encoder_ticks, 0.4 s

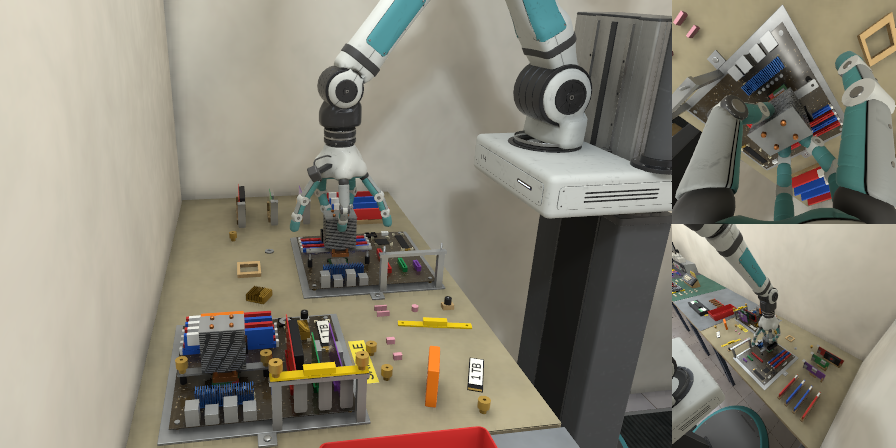R joints -5 20 121 -1 39 98, 497 39 911, -1 -1 -100, -4 -100 1, 34, tips 0 -32 147, 89 -29 145, 12 18 146, -12 18 147, -89 -29 145. Torso joints 673. Base. Camera 706 1086 1332, -18 -91 -38, -98 18 1
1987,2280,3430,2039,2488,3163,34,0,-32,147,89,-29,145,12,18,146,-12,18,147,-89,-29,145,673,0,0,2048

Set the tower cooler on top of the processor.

1989,2292,3431,2039,2474,3161,19,0,-9,136,90,-29,145,8,1,137,-8,-2,137,-89,-29,145,673,0,0,2048
